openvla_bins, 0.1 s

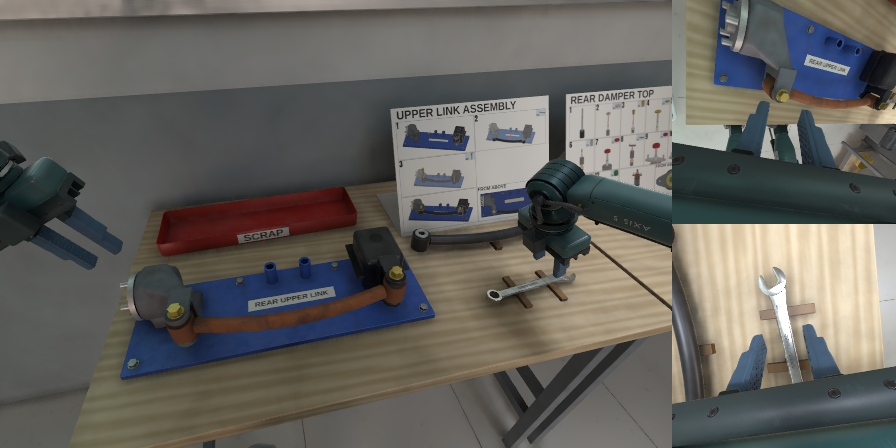R 412 73 641, 39 64 67, 29 60 -74, 40. L -314 36 440, 40 61 69, 87 -49 -8, 32. Base. Head -11 39. Camera 538, 0 -78 -63

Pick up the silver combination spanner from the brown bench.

123 134 130 128 128 128 93 128 128 128 128 128 128 74 128 128 128 128 128
